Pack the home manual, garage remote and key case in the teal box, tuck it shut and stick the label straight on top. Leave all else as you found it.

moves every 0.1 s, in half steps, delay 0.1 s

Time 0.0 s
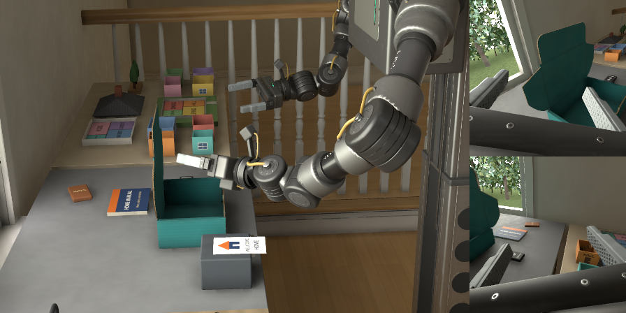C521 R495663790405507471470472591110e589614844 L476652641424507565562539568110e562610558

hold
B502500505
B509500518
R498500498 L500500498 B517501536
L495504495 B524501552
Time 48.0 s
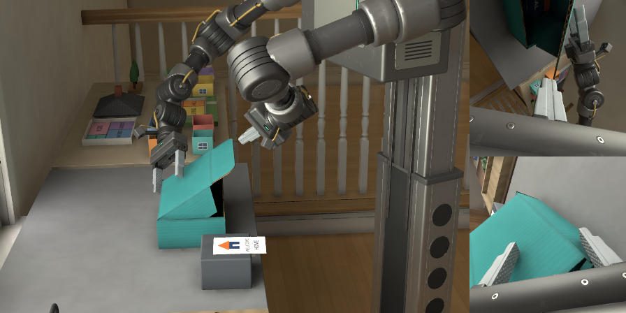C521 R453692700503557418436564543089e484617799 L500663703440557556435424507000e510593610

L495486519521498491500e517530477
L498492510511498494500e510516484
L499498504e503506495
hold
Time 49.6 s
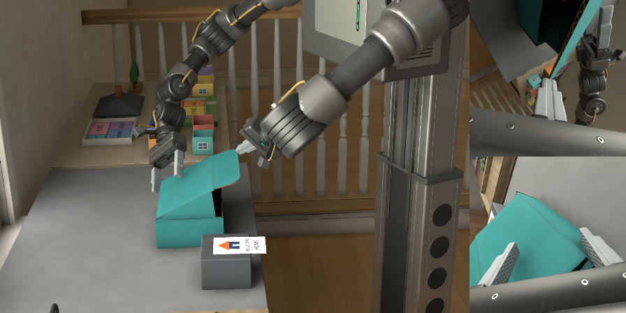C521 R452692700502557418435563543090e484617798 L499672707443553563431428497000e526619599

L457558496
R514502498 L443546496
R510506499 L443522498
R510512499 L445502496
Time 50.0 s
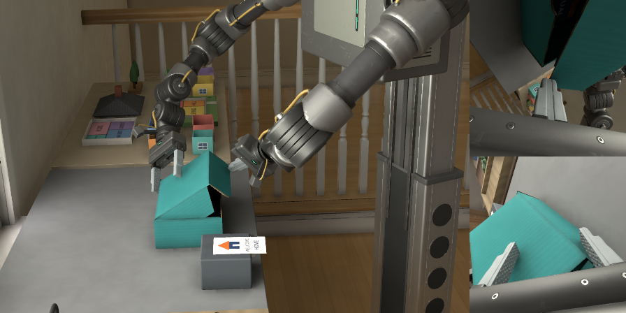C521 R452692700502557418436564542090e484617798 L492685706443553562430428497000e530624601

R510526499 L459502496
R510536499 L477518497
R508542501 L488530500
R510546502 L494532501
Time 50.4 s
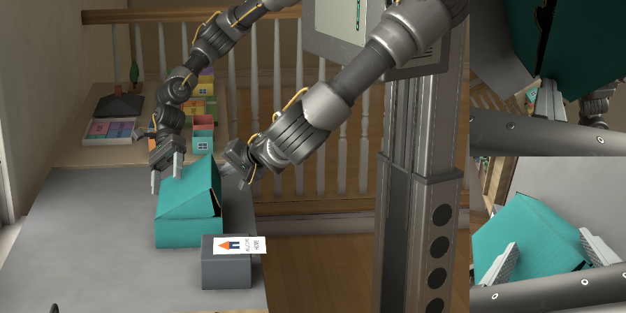C521 R451694699502556417436565542089e484618797 L487687706442553562431428497000e529624603

R510540502 L496520501e501506510
Le495496505
hold
hold
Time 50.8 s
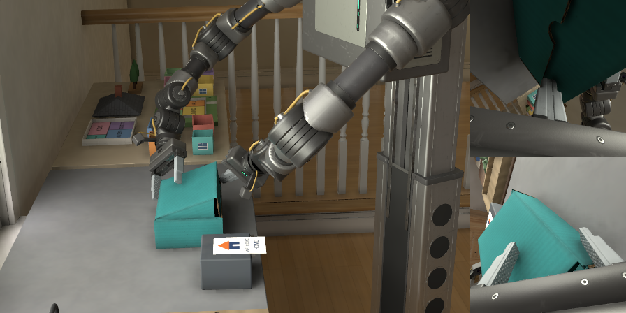C521 R452696699503555416436565541091e484620796 L487691706442553562430428497000e530626604

hold
R507522503 L504494499
R505524505 L518492501e519516489
R503524506 L533488501e530526483
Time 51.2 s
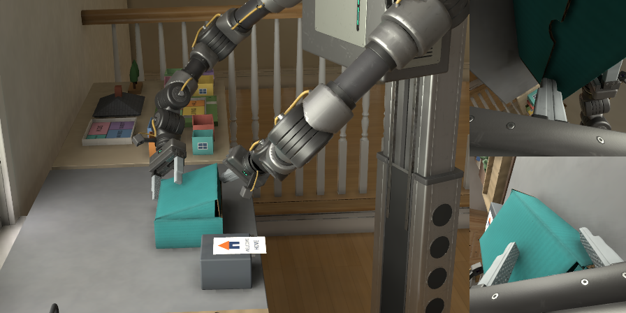C521 R452697700503555417437566541090e484620795 L488691706442553562431428497000e530626604

R500516502 L543480502500500500500e528520482
R500516502 L547470501e516508484
R500518502 L543464502
R500520502 L535466503
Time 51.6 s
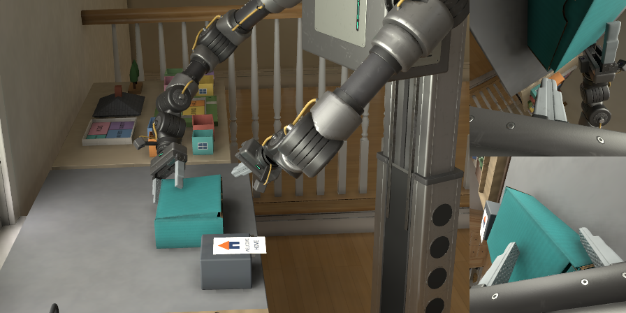C521 R452700700503556417436565542090e484621795 L497686706442553562431428497000e535629601

R500520502 L527472502
L514482502
hold
hold
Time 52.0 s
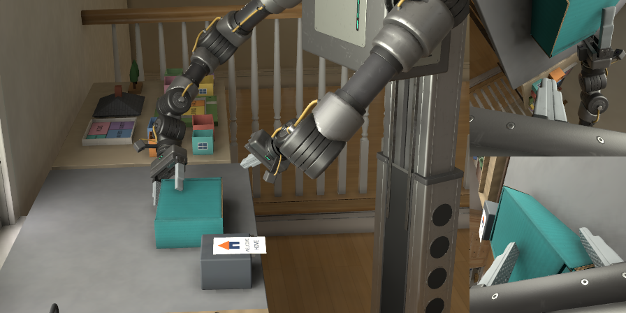C521 R452701700503556417437565541090e484622794 L502681706442553562431428497000e535630599

hold
R500512502
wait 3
R497494507504500501509 L503504477498498502510
R496476511504500501507 L509508450495494507508
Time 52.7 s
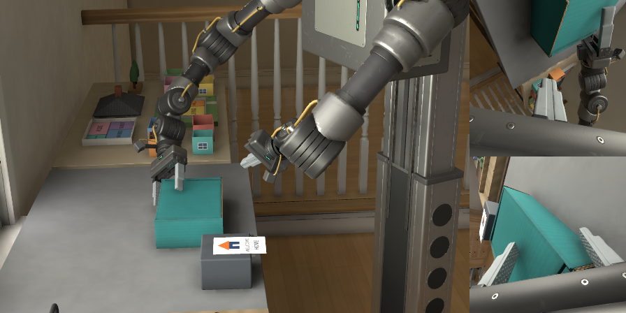C521 R452701700503555417437566541090e484622794 L501681706442553562431428497000e535629599

R492448517 L515510421493490509500e562528444
R493432519503502504477 L522510404492488511500e587534432
R484436515504506501500 L524514391490488514505
R474454504504512497469 L524514391490488516509
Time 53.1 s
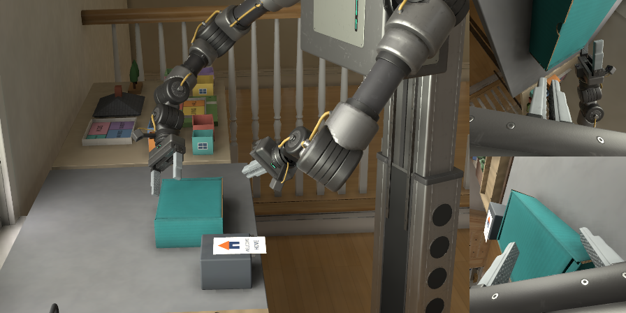C521 R451693703502557418437564543083e484616800 L504683692436552556435424496006e546634589

R462468491504518489500 L520514392490488516500
R461472486505520481468 L520514392490486514504
R481476483504522475500 L522512392492486513500e595506445
R506480483504524473471 L524514391492486515505e602504449
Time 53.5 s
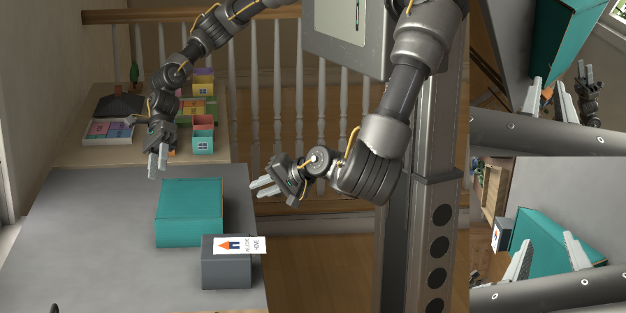C521 R446686703498560420444566550045e482612801 L508685673427549548442418497019e562635576

R526482484504524473500 L526512391492488515500
R534484487504524473485 L525510393490488516500
R534488487504524473500 L522512392490486516500
R530488485504524471500 L520512392492486515500e558480465
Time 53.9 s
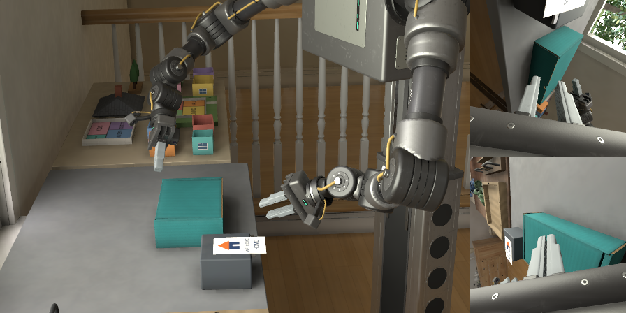C521 R448681699496563422469573561000e483612801 L514688648418544537452412498024e580634565

R524484484504522473500 L521512394492488515500e550476468
R522484485502522475500 L521510398492490515500e545478473
R518486487503518479500 L520510416494490513500e538484482
R515492492502514486500 L514506441497492509500
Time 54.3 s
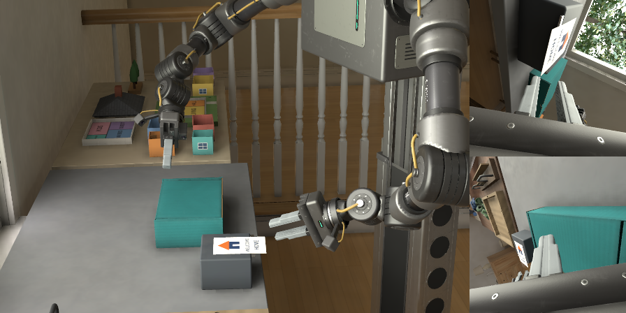C521 R453678696495566425494575566000e483613802 L518690626411536527462407499024e591629559

R506496497501508492500 L506502471499496504500
R502500500
L500502500
hold
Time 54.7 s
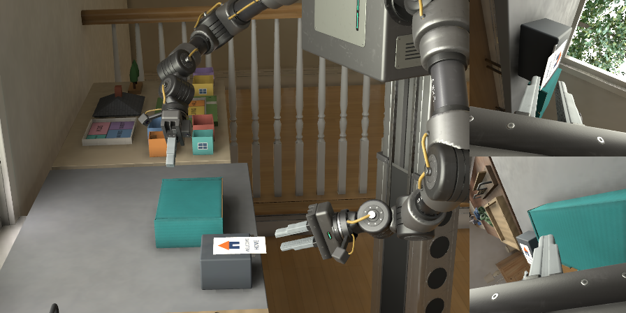C521 R455677695495567426504574567000e483613801 L520691618409533524466406500024e595628557

L500500500
hold
hold
hold
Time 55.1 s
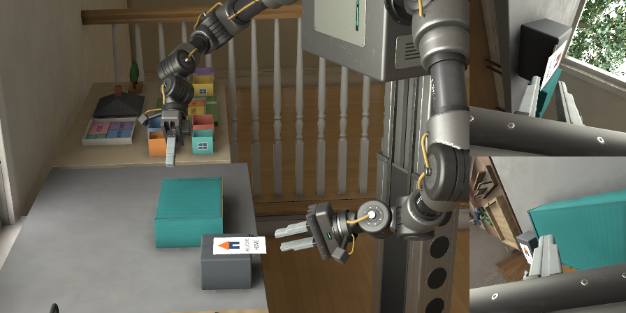C521 R455677695495567426504574567000e483613801 L520691618409533524466406500024e595628557

hold
L487506506
L471510510
L462512514500498500500
L461512510
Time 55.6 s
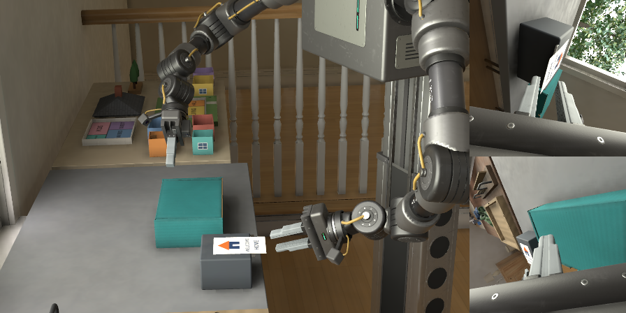C521 R455677695495567426504574567000e483613801 L516692619409533524466406499024e593629558

L465512511
L471510506
L482506505
hold
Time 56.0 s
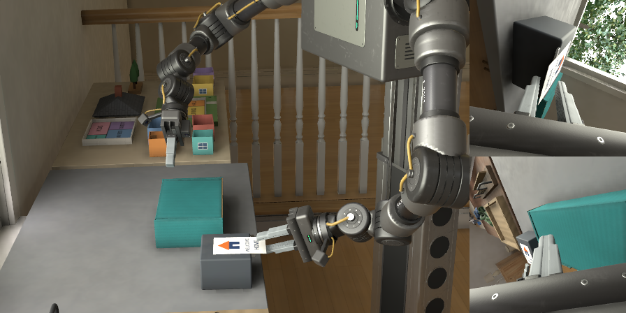C521 R455677695495567426504574567000e483613801 L510694621408533523466406499024e588632561

hold
L502500500500500500476
hold
hold
hold
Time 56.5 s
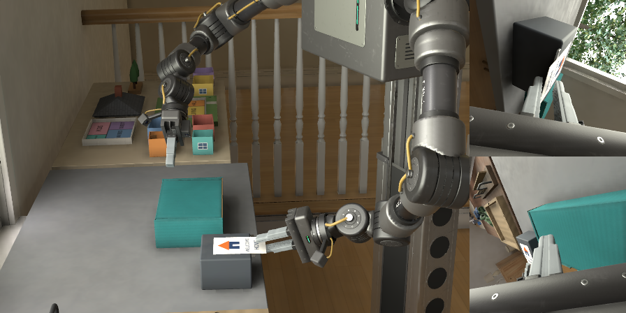C521 R455677695495567426504574567000e483613801 L509695621408533523466406499010e588632562

hold
hold
L502510502
L502498502499500496500
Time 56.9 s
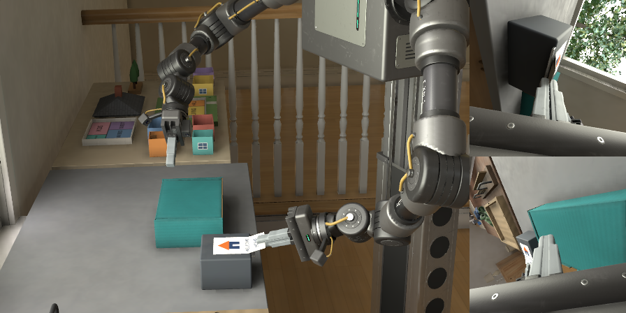C521 R455677695495567426504574567000e483613801 L509693621408531523468405499000e588632562

L502484502500500498500
L502468502500500500500
L502458502499500504500e500484484
L502448500499500506500e499482482
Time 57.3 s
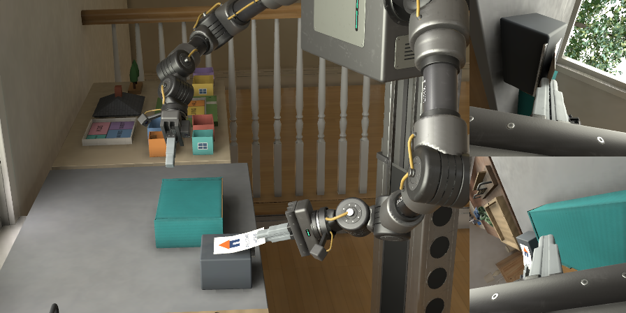C521 R455677695495567426504574567000e483613801 L509689622408531523468405500000e589631560

L500442500501500508500e504482483
L500446498501500508500e506484485
L500456500
L500476500501500504500
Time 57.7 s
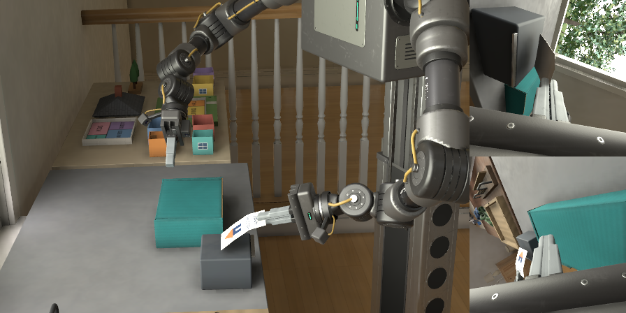C521 R455677695495567426504574567000e483613801 L509678621406526523473404500000e589627557

L500490500
hold
hold
L487494522498500502500
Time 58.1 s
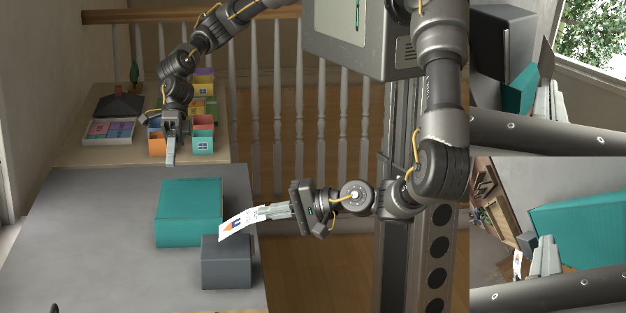C521 R455677695495567426504574567000e483613801 L509676622406525523474403499000e590626556

L475486548
L461486579498500502500
L452492596e445552565
L447496607e435554580
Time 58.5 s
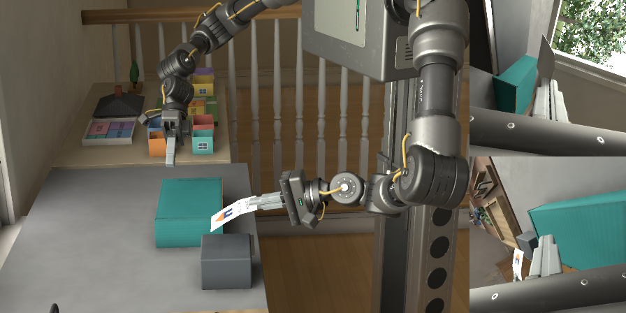C521 R455677695495567426504574567000e483613801 L503674633406524523476403500000e585631561

L447498607e438550586
L447500605e444546589
L447500605e445542595
L447502607e448534599
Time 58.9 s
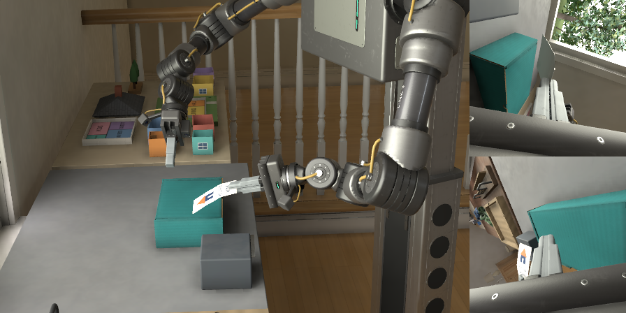C521 R455677695495567426504574567000e483613801 L492674654405524523476403501000e573642578

L449506605500498500500e450528600
L449514603e455524604
L450522598502498498500e462518601
L459524579501500496500e472510583
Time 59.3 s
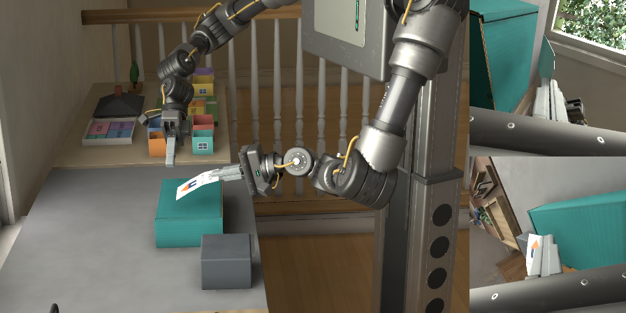C521 R455677695495567426504574567000e483613801 L481676676405523522476403500000e563648599

L474520554e482506557
L488514528500500498500e491504532
hold
L500500500
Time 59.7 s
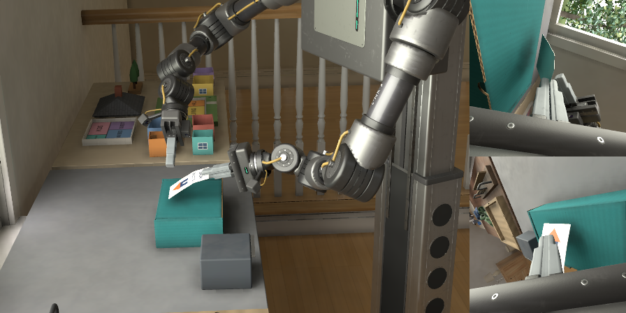C521 R455677695495567426504574567000e483613801 L476680686405525521475403500000e558650612

hold
L500500500
L500508500
L500524500
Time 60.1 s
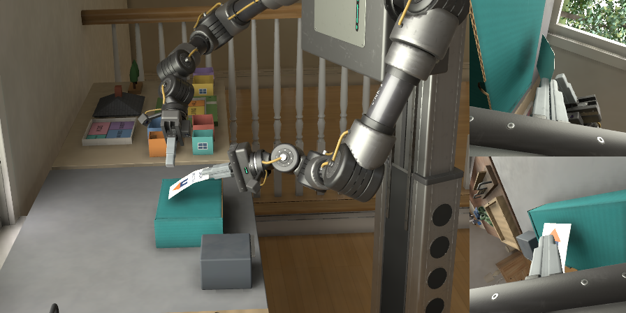C521 R455677695495567426504574567000e483613801 L476680686406525521474403499000e558650613

R501508490 L502534500
R500526472 L506536499
R497542456 L508534499
R496552448 L508532499
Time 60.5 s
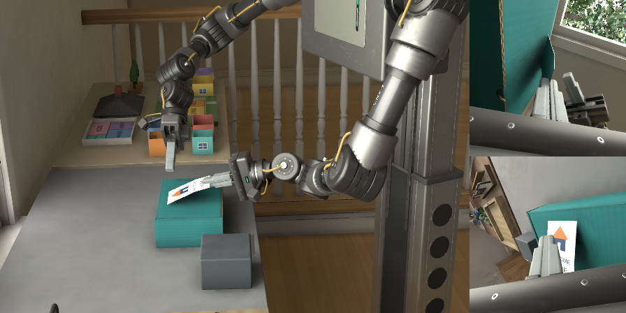C521 R455680692495567426504574567000e483615799 L477686686406525521474403500000e560651614

R497550456 L508530499
R500542472 L508526501
R500532488 L506520501
R501530496
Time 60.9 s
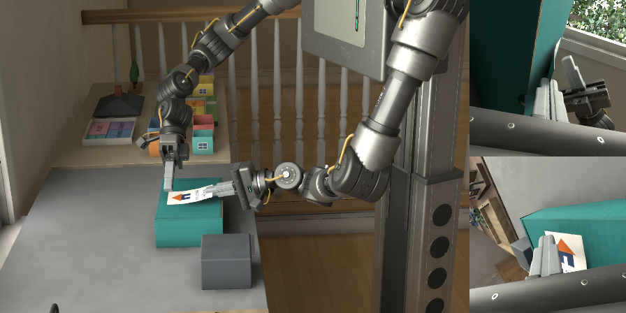C521 R454690684495567426504574567000e482623790 L478692686406525521474403499000e563652616

R500522502
R500512502
hold
hold
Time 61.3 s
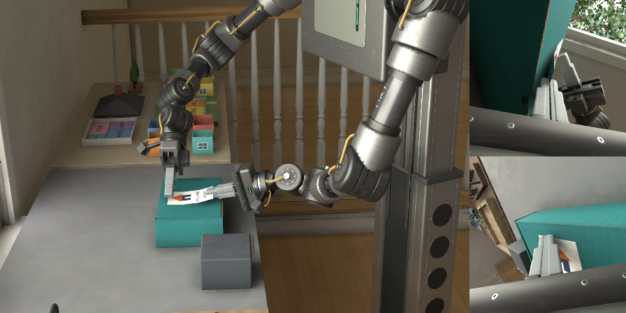C521 R454693684495566425504575566000e483625788 L478693686405525521475403499000e563653617

L500500500500502500510
L500500500500502500509
hold
R500504500 L502504502500500498500
L510500501
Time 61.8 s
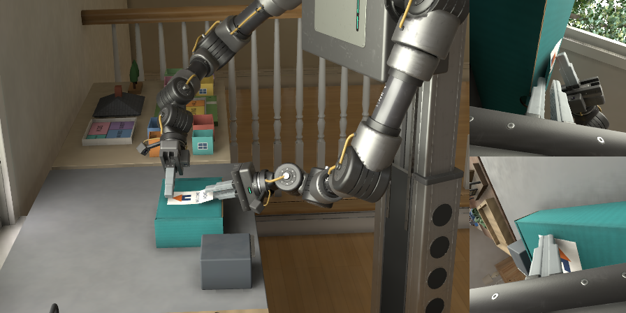C521 R454693684495566425504575566000e483625788 L478692686406524522475403499008e563652617

L522496501
L541494502499500496500e514504488
L555494502501500494500e520504485
L557508504500500488500
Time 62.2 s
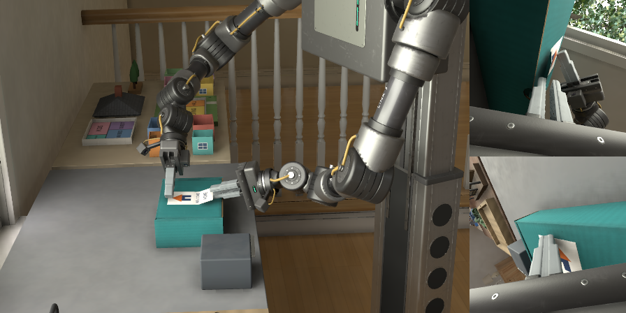C521 R454693684495566425504575566000e483625788 L481692686406525522474403500008e565653616

L549528505501500480500
L532546509500500476500
L514558510500500476500
R510504501 L498552510501500480500
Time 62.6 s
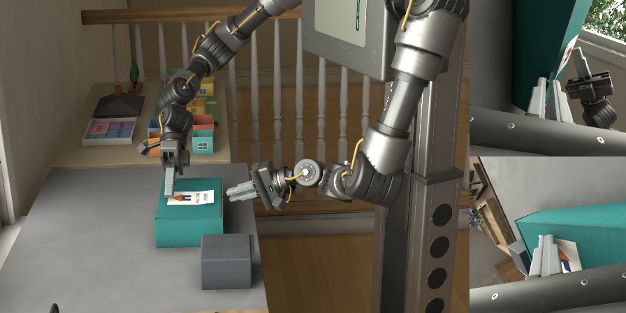C521 R454693684495566425504575566000e483625788 L492696687410537522462407499008e569654614

R529504502 L484530504500500488500
R547506501 L482512501499500494500
R557506502 L490502501
R561508503
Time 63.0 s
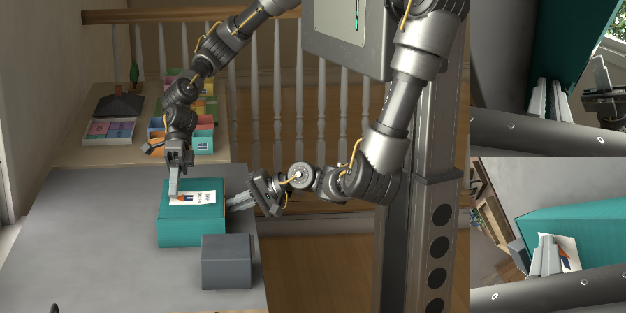C521 R458693684494566425504575566000e485625790 L491703689414545522453411499008e568654615

R559506503
R561508501
R563508501
R561508501
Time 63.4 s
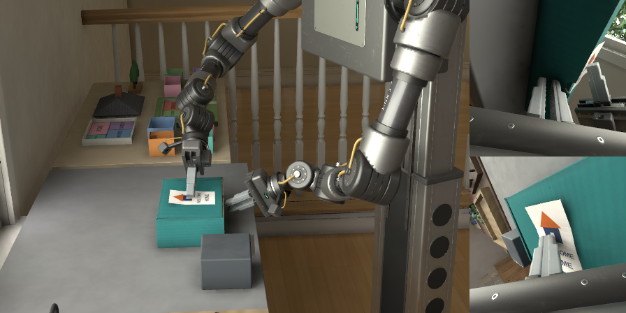C521 R468693684494566426504575566000e490627793 L490703689414546522453412499008e568654616

R557508502
R544506499 L496500499
R526506500
hold
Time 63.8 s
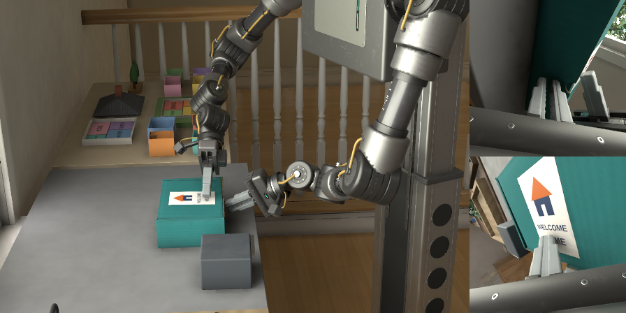C521 R479694684494566426503575566000e494629796 L490703689414546522453412499008e568654616

hold
hold
R506484499 L516494500
R506464501502500498519 L538488498500500500521e515504490
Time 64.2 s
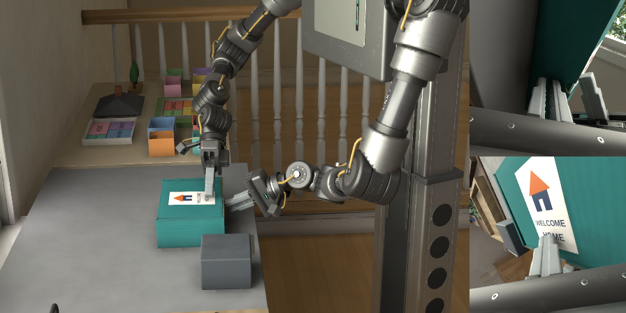C521 R480694684494566425504575566000e494629796 L490703689414546522453412499008e568654616

R497446509 L563486487e529506476
R491442522500500500540 L574488469500500500540e541506464
R481438537 L582494451e551504452
R477436550500500500533 L580498442500500502534e555500445
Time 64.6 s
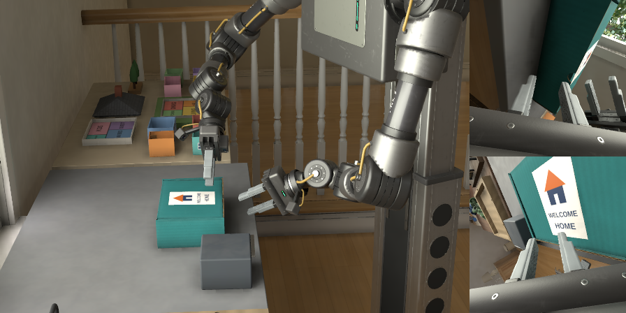C521 R479683687494567426504574567038e492624799 L503701685414546522453412499042e573655611

R476438556 L582504437e558498443
R476436554500498500514 L580504438500500500508e558494443
R476436554 L580504438e573492445
R476436554 L576504440e579490450
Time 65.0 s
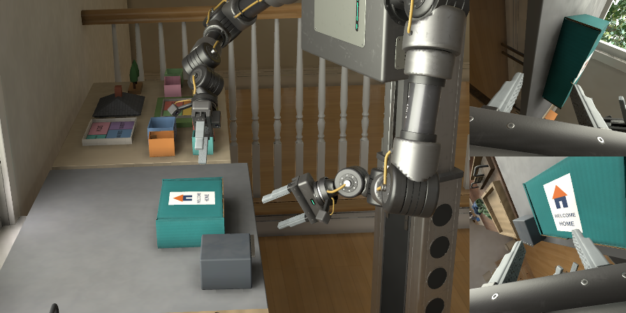C521 R474670699495567426504574567070e489611809 L520701672414546522453412499070e585655599

R480446545 L561504450
R487462532 L541502466
R492480515 L520502483
hold
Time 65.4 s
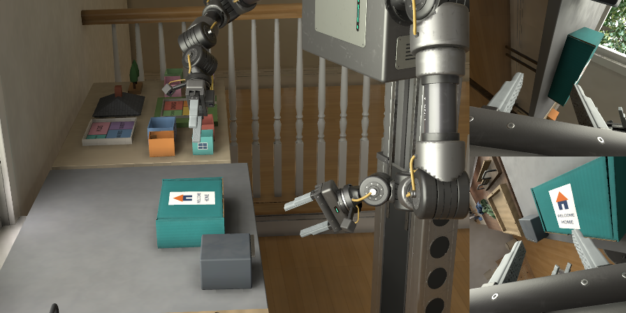C521 R471660707495567426503574567070e489598817 L531702663414546522453412499070e597652590

R498500500
hold
hold
hold
